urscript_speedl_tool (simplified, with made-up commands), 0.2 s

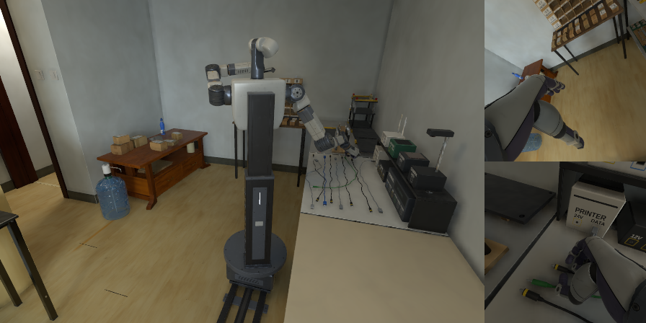R 824 692 1717, 12 88 46, 97 0 -26, 10, tips 17 29 106, 17 65 107, 6 43 74, -10 40 66, -22 39 60. L 126 238 1896, 0 100 0, 6 0 -100, 96, tips 15 12 123, 21 -106 124, 4 -106 125, -13 -107 122, -28 -104 102. Base. Camera 719, 0 39 92, 100 1 0

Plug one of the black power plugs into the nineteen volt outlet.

right: speedl(in_tool([-0.007, 0.037, 0.067, -0.01, 0.00, 0.02]), a=5)
right: rq_move(228)
right: set_thumb([0.000, 0.000, 0.000])
right: set_index([0.000, 0.000, 0.000])
right: set_middle([0.000, 0.000, 0.000])
right: set_ring([0.000, 0.000, 0.000])
right: set_little([0.000, 0.000, 0.000])
left: speedl(in_tool([0.000, 0.000, 0.000, 0.00, 0.00, 0.00]), a=5)
left: rq_move(0)
left: set_thumb([0.000, 0.000, 0.000])
left: set_index([0.000, 0.000, 0.000])
left: set_middle([0.000, 0.000, 0.000])
left: set_ring([0.000, 0.000, 0.000])
left: set_little([0.000, 0.000, 0.000])
set_base([0.000, 0.000, 0.00])
